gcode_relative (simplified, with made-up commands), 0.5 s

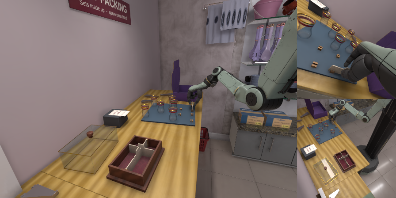R 482 -393 65, 13 1 -99, 99 -5 13, 4, tips 20 40 148, 21 72 150, 8 52 89, -13 49 80. Camera 309 581 441, 45 -83 -33, -88 -46 -6

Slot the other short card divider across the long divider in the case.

G91 G1 X0.5 Y0.7 Z-7.0 A0.0 B0.0 C0.0 S0.0
M100 (thumb) 0.1 3.9 0.0
M100 (index) 0.5 -7.0 0.2
